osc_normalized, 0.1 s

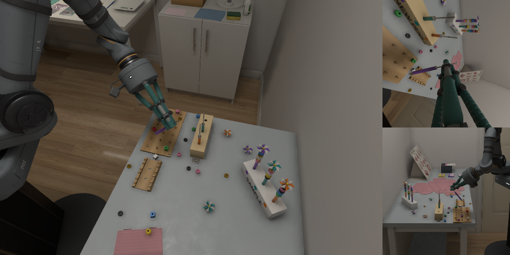R 553 48 151, 45 -65 -62, 82 3 57, 8. Base. Camera 536 -385 647, 12 63 -77, 99 -17 1

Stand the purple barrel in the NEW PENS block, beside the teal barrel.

[0.091, 0.080, 0.028, -0.121, -0.166, -0.030, 1.00, 0.000, 0.000, 0.000]
